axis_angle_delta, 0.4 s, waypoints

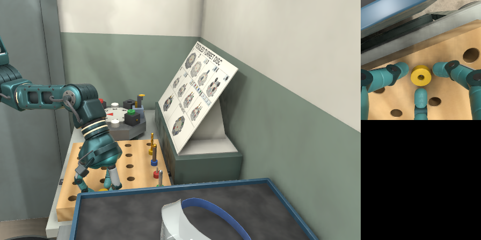R 470 -185 911, -1 1 -100, -76 65 1, 38, tips 0 -27 153, 23 13 152, -24 14 153. Base. Camera 636 -767 1387, 3 91 -42, 100 0 6

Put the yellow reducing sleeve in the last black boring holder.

position: 0.0 0.1 -0.5; rotation: -0.74 -0.67 0.00 0.4; gripper: 3.6; thumb: 0.0 0.3 0.0; index: -0.2 -0.1 0.0; middle: 0.2 -0.1 0.0
base: 0.0 0.0 0.0
